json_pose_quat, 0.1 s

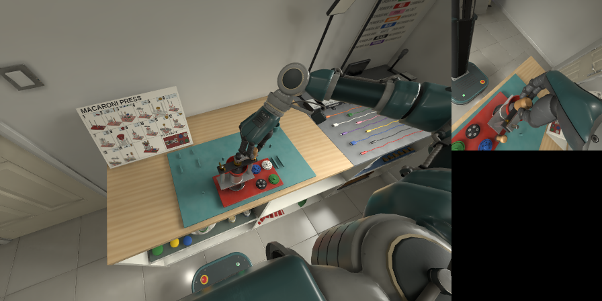R 372 -219 317, 0 1 -100, -24 97 0, 16, tips 15 31 124, 24 61 125, 6 62 125, -10 42 56, -22 41 51. Base. Camera 119 -31 764, 53 -20 -83, -36 -93 0
{"arm": {"position": [0.372, -0.219, 0.317], "rotation": [0.003, -0.122, 0.992, 0.002], "gripper": 0.016, "thumb": [0.015, 0.031, 0.124], "index": [0.024, 0.061, 0.125], "middle": [0.006, 0.062, 0.125], "ring": [-0.010, 0.042, 0.056], "little": [-0.022, 0.041, 0.051]}, "base": [0.000, 0.000, 0.000]}

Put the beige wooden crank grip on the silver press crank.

{"arm": {"position": [0.394, -0.248, 0.337], "rotation": [0.000, -0.165, 0.986, -0.001], "gripper": 0.001, "thumb": [0.017, 0.046, 0.119], "index": [0.023, 0.053, 0.122], "middle": [0.006, 0.054, 0.122], "ring": [-0.011, 0.042, 0.056], "little": [-0.021, 0.041, 0.051]}}
